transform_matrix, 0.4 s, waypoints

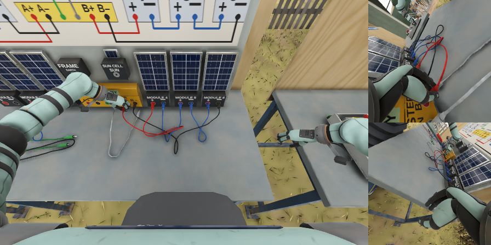R 348 -409 90, 13 -6 -99, 42 91 0, 27, tips 12 19 104, 18 59 105, 3 59 105. L 537 286 80, 23 0 -97, 0 100 0, 8, tips 12 -27 104, 19 -47 105, 4 -48 105. Base. Head 0 54. Camera 72 0 632, 57 0 -82, 0 -100 0
right matrix: -0.900 0.417 0.128 0.348 0.412 0.909 -0.060 -0.409 -0.141 -0.001 -0.990 0.090; gripper: 0.027; thumb: 0.012 0.019 0.104; index: 0.018 0.059 0.105; middle: 0.003 0.059 0.105
left matrix: -0.972 0.002 0.234 0.537 0.002 1.000 0.001 0.286 -0.234 0.002 -0.972 0.080; gripper: 0.008; thumb: 0.012 -0.027 0.104; index: 0.019 -0.047 0.105; middle: 0.004 -0.048 0.105
base: 0.000 0.000 0.000
head: -0.001 0.944

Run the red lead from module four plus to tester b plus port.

right matrix: -0.900 0.417 0.127 0.348 0.412 0.909 -0.059 -0.409 -0.141 -0.001 -0.990 0.090; middle: 0.003 0.058 0.105
left matrix: -0.972 0.002 0.233 0.544 0.002 1.000 0.002 0.285 -0.233 0.002 -0.972 0.080; gripper: 0.000; thumb: 0.015 -0.046 0.097; index: 0.017 -0.036 0.100; middle: 0.004 -0.040 0.102
